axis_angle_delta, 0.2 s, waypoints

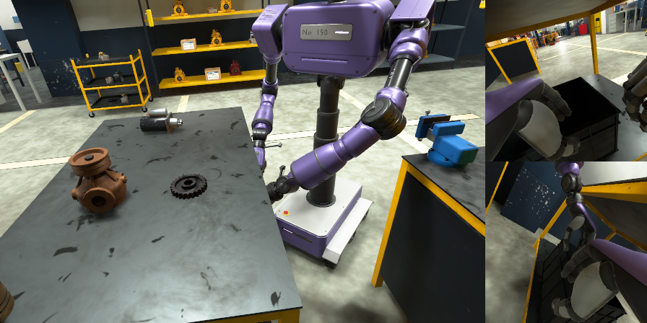R 438 -222 546, 29 13 -95, 85 41 32, 64, tips 26 37 218, 37 127 220, 7 127 220, -22 128 213, -48 132 191. L 660 -127 570, -20 -35 -92, -66 74 -14, 63, tips 27 -37 218, 36 -127 220, 7 -127 220, -22 -128 213, -48 -132 191. Camera 1525 626 1539, -65 -57 -50, -63 77 -7

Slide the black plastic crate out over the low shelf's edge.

right position: 0.3 -0.5 -0.4; rotation: -1.00 0.09 0.01 0.5; gripper: 6.4; thumb: 0.0 -0.1 0.0; index: 0.0 0.0 0.0; middle: 0.0 0.0 0.0; ring: 0.0 0.1 0.0; little: 0.0 0.0 0.0
left position: 1.0 -1.6 -0.3; rotation: 0.16 -0.17 0.97 3.0; gripper: 6.3; thumb: 0.0 0.1 0.0; index: 0.0 0.0 0.0; middle: 0.0 0.0 0.0; little: 0.0 0.0 0.0
